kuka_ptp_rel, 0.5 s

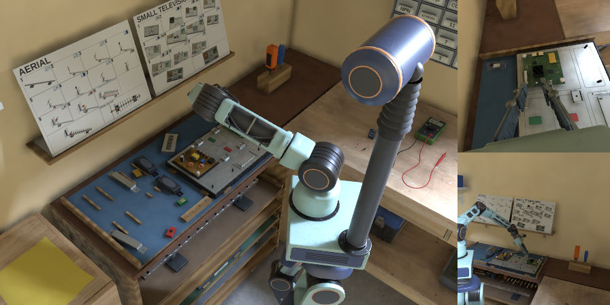R joints 17 72 -47 78 16 35 69, 373 -553 94, -28 -51 -82, -90 44 3, 34. Torso joints 440. Base. Camera 173 936 1299, 9 -73 -68, -99 -14 1

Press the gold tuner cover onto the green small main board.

PTP_REL {A1 -4.32, A2 -7.56, A3 9.66, A4 3.22, A5 -2.97, A6 -2.64, A7 -14.16}
GRIP(28.7)
